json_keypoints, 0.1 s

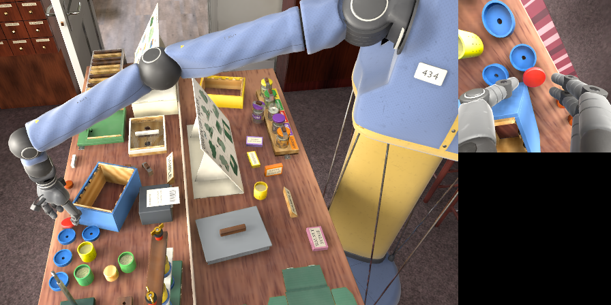R 548 -1008 838, -1 0 -100, -10 -99 0, 62, tips 0 -43 177, 15 41 178, -15 41 178. Base. Camera 1070 -195 1956, -65 -25 -72, -37 93 0
{"arm": {"points": [549.1, -1007.4, 958.0, 552.2, -967.0, 837.9, 543.8, -1048.2, 838.1], "thumb": [0.0, -42.9, 176.8], "index": [15.2, 41.3, 178.0], "middle": [-15.2, 41.2, 178.1]}, "base": [0.0, 0.0, 0.000]}

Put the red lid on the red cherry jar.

{"arm": {"points": [549.4, -1008.5, 940.4, 552.5, -968.3, 820.2, 544.0, -1049.7, 820.6], "thumb": [0.0, -43.0, 176.7], "index": [15.2, 41.7, 177.9], "middle": [-15.2, 41.3, 178.0]}}
